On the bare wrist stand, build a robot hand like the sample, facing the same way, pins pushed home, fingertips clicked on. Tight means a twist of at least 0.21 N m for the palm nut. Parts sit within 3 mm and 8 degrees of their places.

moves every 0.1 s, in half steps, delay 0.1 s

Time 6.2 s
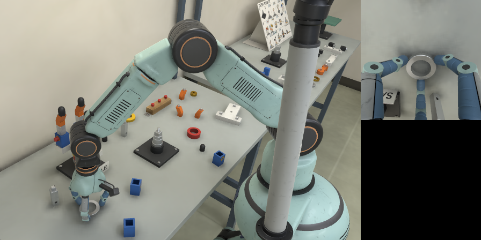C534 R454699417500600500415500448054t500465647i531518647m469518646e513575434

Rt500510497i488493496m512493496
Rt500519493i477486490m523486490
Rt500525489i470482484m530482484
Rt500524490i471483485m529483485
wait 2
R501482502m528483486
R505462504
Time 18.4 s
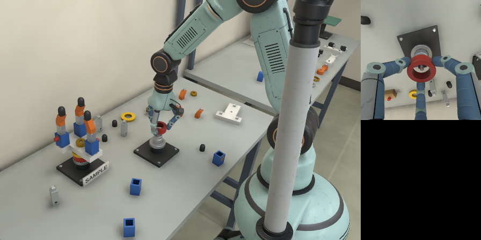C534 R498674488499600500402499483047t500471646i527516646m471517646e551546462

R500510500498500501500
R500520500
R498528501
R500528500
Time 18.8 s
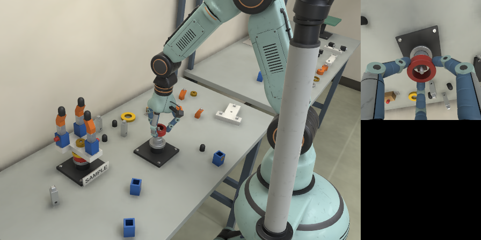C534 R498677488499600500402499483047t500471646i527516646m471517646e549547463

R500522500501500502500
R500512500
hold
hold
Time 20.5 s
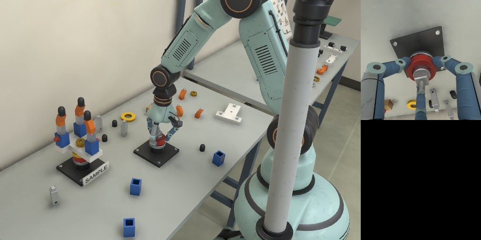C534 R498686488498600500402498483047t500471646i527516646m471517646e543551466

R500504500t500519492i470487485m531485484
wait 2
Rt500510497i483493494m517492494
R500502500t500500501i499500500m500500501
R500500500t500498500i502501500m498501500
R500498500t500496500i503502500m497502500
R500486500t500488500i509505500m492505500
R499470503t500481500i515509500m485508500
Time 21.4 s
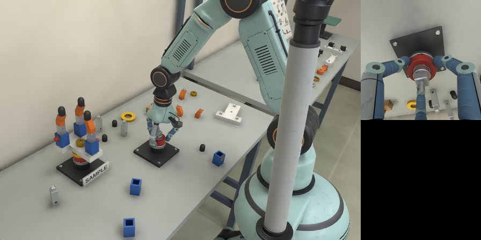C534 R498686488498600500402498483053t500468646i529517646m468519646e543551466

R493454513t500485500i512507500m490506500
R483452527t500492500i507504500m495503500
R463472555499498498500
R448496581499494498500
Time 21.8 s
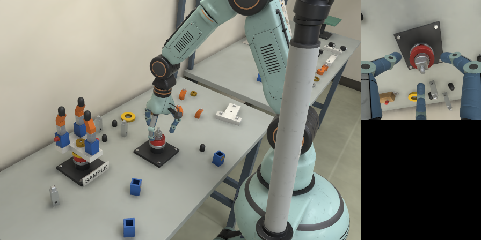C534 R497679490498600500402498483082t500452646i541524646m457525647e547548465

R437512596499492498500
R434516599502492499500
R434516599502494499500
R436514598502494499500
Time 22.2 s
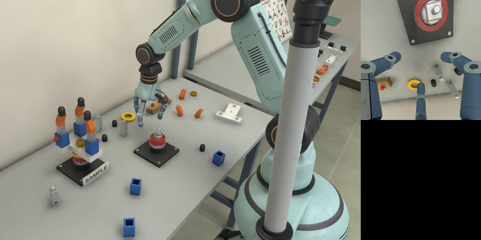C534 R483678510500600499403499478082t500451646i542525646m457525647e538558475

R439516595503492501500
R443518586503494501500
R455526569501496502500
R464538552501496502500
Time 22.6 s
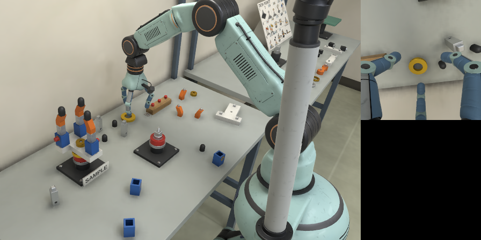C534 R470682530501600499404500473082t500451646i542525646m458525647e529574486

R478546532
R491548514
R497538504
R500528500
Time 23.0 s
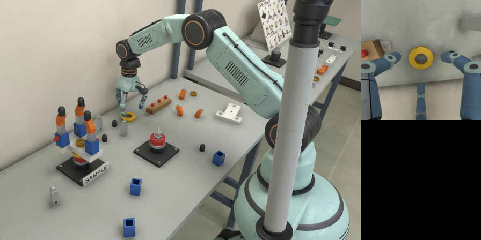C534 R465691538500600499404500471082t500451646i542525646m458525647e524585492

R500514500
hold
hold
R499512498t500505500i496497500m504497500
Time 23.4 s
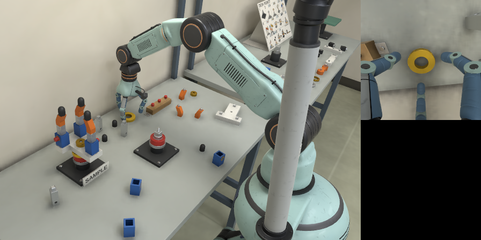C534 R465695538500600500404500471082t500451646i542525646m458525647e523587492

R498522496502500499500
R499524498t500505500i496497500m504497500
R499518498t500503500i496497500m504497500
R500510500t500511498i486492497m514492497
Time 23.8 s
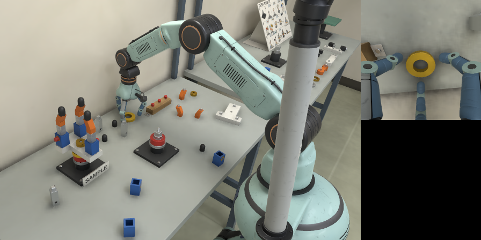C534 R465698538500600500404500471074t500455646i539522646m461522647e522589492

Rt500504499i494497499m506497499
Rt500499500i502501500m498501500
Rt500494501i507504501m493504501
Ri506504501
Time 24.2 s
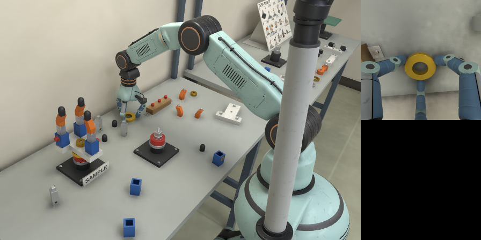C534 R465700538500600500404500471060t500461645i532518645m468519646e522590492

Rt500504501i497498501m504498501
Rt500504500i496498500m504498500
Rt500505500i496498500m504498500
Rt500505500i496498500m505498500
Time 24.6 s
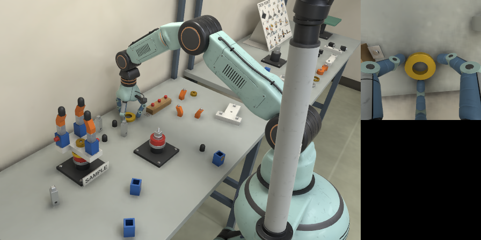C534 R465700538500600500404500471064t500460647i535520647m466520647e522590492

Rt500505500i496498500m504498500
Rt500505500i496498500m504498500
Rt500501500i499499500m501499500
Rt500510497i488493496m513492496
Rt500519494i477486491m524486490
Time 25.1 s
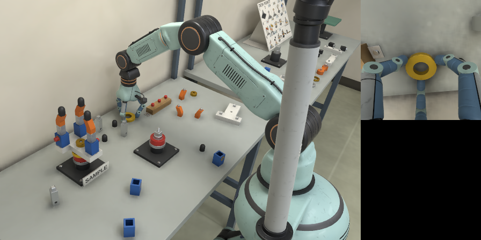C534 R465700538500600500404500471057t500464647i532519647m468519647e522590492

Rt500525490i470482485m531482484
Ri471483486m530483485
hold
Rt500523491m529483486
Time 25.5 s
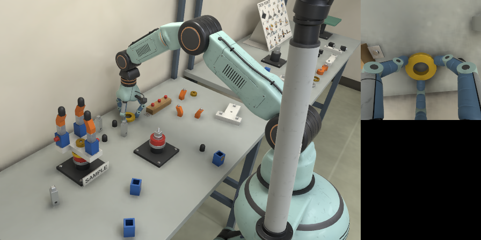C534 R465700538500600500404500471053t500466646i530518646m470517646e522590492

hold
hold
R502482499
R503462496
R512446480
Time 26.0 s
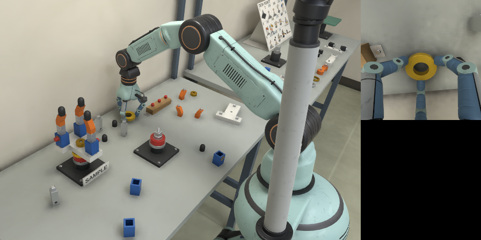C534 R465698538500600500404500471053t500466646i530518646m470517646e523589492

R525442462500502500500
R540442439500504500500
R552444421497506499500
R558446411497508499500
